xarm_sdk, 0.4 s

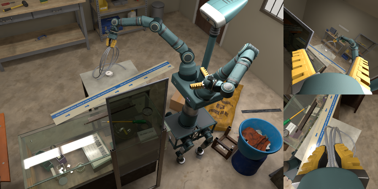R 612 -530 329, 47 35 -81, 60 -80 0, 14. L 371 300 580, 47 -88 -7, -81 -46 36, 87. Camera 1094 1051 1498, -30 -61 -74, -90 43 2
right.set_servo_cartesian([611.6, -530.3, 329.4, -179.8, -36.1, 36.5])
right.set_gripper_position(134)
left.set_servo_cartesian([371.1, 299.8, 579.9, 101.0, -68.8, 17.9])
left.set_gripper_position(848)

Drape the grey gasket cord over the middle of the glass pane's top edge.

right.set_servo_cartesian([618.7, -528.7, 402.3, -180.5, -44.3, 36.2])
right.set_gripper_position(107)
left.set_servo_cartesian([375.3, 316.6, 563.9, 116.2, -76.2, 4.2])
left.set_gripper_position(779)
